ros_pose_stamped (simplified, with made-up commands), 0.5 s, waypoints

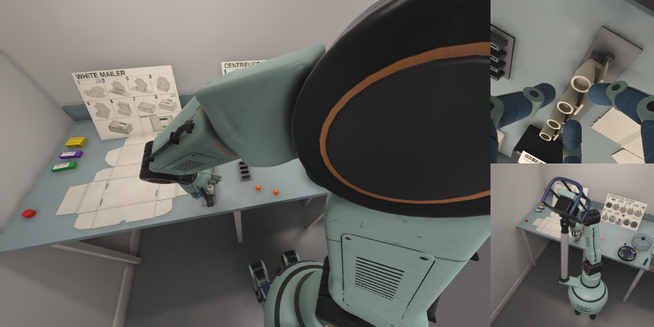R 359 229 983, 30 -24 -92, 22 96 -18, 34, tips 0 -25 147, 22 12 147, -22 12 146. Base. Head -17 53. Camera 45 188 1477, 57 -18 -80, -29 -96 0
pose: {position: {x: 0.3591, y: 0.2287, z: 0.9827}, orientation: {x: 0.094, y: 0.976, z: -0.106, w: 0.166}}
gripper: {position: 0.0340}
thumb: {thumb_x: 0.0000, thumb_y: -0.0253, thumb_z: 0.1467}
index: {index_x: 0.0216, index_y: 0.0122, index_z: 0.1465}
middle: {middle_x: -0.0216, middle_y: 0.0124, middle_z: 0.1464}
base: {forward: 0.0000, left: 0.0000, turn_left: 0.000}
head: {pan: -0.297, tilt: 0.926}

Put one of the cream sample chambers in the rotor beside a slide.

pose: {position: {x: 0.3577, y: 0.2280, z: 0.9462}, orientation: {x: 0.090, y: 0.976, z: -0.105, w: 0.166}}
gripper: {position: 0.0343}
thumb: {thumb_x: 0.0000, thumb_y: -0.0257, thumb_z: 0.1469}
index: {index_x: 0.0224, index_y: 0.0130, index_z: 0.1466}
middle: {middle_x: -0.0217, middle_y: 0.0125, middle_z: 0.1463}
